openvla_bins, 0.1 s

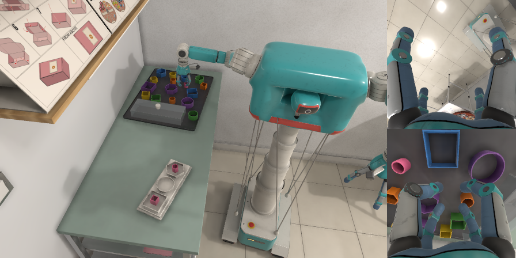R -62 -284 1680, -1 73 69, -63 53 -57, 38, tips 0 -26 123, 26 0 123, 0 26 123, -26 0 123. L 552 175 841, -1 72 70, -96 -21 20, 126, tips 0 73 123, 73 0 123, 0 -73 123, -73 0 123. Base. Camera 1929, 1 -72 -69

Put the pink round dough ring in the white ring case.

131 116 142 128 128 129 78 128 128 128 128 128 128 128 128 128 128 128 128 128 128 128 128 128 128 255 128 128 128 128 128 128 128 128 128 128 128 128 128 128 128
